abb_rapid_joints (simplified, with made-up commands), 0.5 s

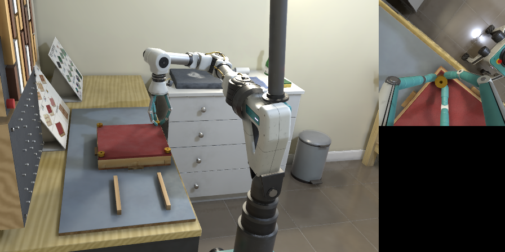R joints 101 99 -81 120 -85 100 101, 353 -436 78, 0 0 -100, -17 98 0, 19, tips 0 -18 198, 16 2 198, -7 12 198. Torso joints 237. Base. Camera 617 1049 784, -24 -87 -43, -97 24 7
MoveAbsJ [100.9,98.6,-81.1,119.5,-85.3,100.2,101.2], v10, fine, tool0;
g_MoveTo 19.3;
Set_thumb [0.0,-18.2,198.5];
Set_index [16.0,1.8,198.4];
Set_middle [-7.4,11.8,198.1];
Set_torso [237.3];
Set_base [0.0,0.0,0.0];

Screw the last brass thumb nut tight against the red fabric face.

MoveAbsJ [99.9,98.2,-80.3,119.5,-85.1,100.0,114.1], v10, fine, tool0;
g_MoveTo 3.3;
Set_thumb [0.0,0.3,191.9];
Set_index [-12.0,5.3,189.8];
Set_middle [2.7,-17.8,188.0];
Set_base [0.0,0.1,0.0];
